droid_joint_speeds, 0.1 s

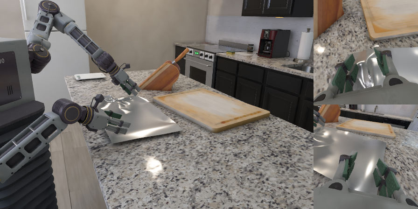R joints 34 13 -53 112 -142 55 13, 503 204 70, 38 81 -45, 85 -49 -17, 57. L joints 40 137 -68 139 -130 39 104, 337 634 69, 46 47 -76, 83 -53 18, 56. Torso joints 322. Camera 986 -602 476, -36 87 -33, 92 38 1

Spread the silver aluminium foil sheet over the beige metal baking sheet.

[-0.11, 0.04, -0.01, 0.01, -0.09, -0.20, -0.03, 0.49, 0.07, -0.06, -0.10, 0.03, -0.23, 0.05, 0.14, 0.50, 0.000]
